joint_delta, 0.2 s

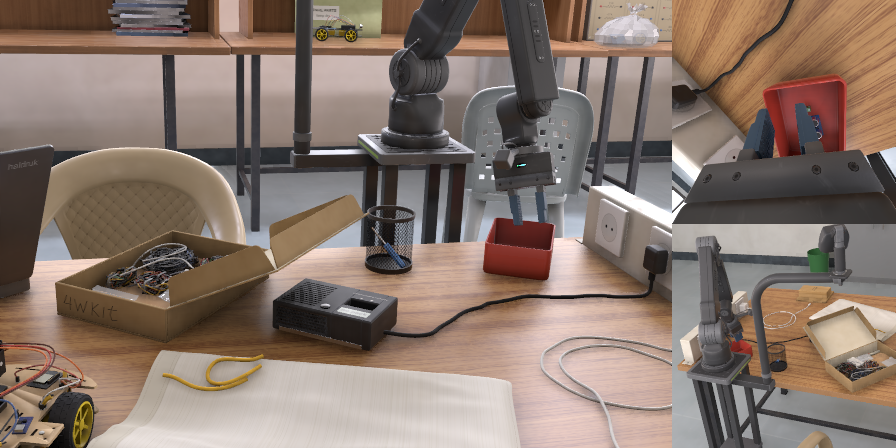R joints -21 26 133 90 -4 143, 312 107 849, 36 6 -93, -48 -84 -24, 29. Camera 1523 -513 1249, -93 22 -31, 22 98 3

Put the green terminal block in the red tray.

R525446507504545499500
